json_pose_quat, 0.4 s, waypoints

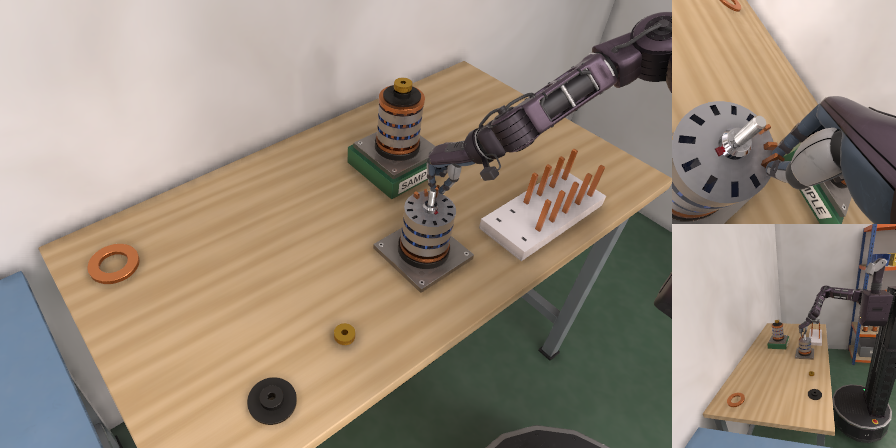R 547 36 156, 7 4 -100, 90 43 8, 0, tips 12 30 105, 13 46 106, 6 38 52, -8 35 48, -18 34 44. Base. Camera 19 681 891, 56 -42 -72, -60 -80 0
{"arm": {"position": [0.547, 0.036, 0.156], "rotation": [0.020, 0.533, 0.845, 0.035], "gripper": 0.000, "thumb": [0.012, 0.030, 0.105], "index": [0.013, 0.046, 0.106], "middle": [0.006, 0.038, 0.052], "ring": [-0.008, 0.035, 0.048], "little": [-0.018, 0.034, 0.044]}, "base": [0.000, 0.000, 0.000]}

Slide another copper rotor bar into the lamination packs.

{"arm": {"position": [0.541, 0.029, 0.185], "rotation": [0.019, 0.515, 0.857, 0.032], "gripper": 0.010, "thumb": [0.012, 0.024, 0.104], "index": [0.012, 0.054, 0.106], "middle": [0.006, 0.038, 0.058], "ring": [-0.008, 0.034, 0.053], "little": [-0.018, 0.033, 0.046]}}
